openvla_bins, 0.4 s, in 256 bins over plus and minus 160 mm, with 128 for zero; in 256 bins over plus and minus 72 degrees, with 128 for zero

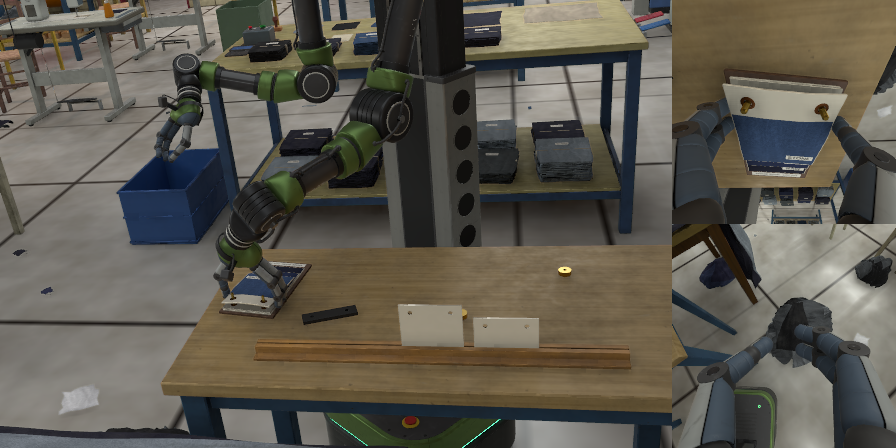R -427 -176 1936, -39 92 -8, -70 -24 68, 24, tips 0 -21 145, 12 20 147, -12 20 147. L -170 144 1552, 17 80 57, -94 -5 35, 105, tips 0 61 145, 12 -61 146, -12 -61 146. Base. Camera 1670, -12 -89 -44

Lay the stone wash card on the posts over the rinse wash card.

128 128 128 128 128 128 49 128 128 128 128 128 128 128 128 128 128 128 128 128 128 128 222 128 131 128 128 124 128 128 124 128 128 128 128
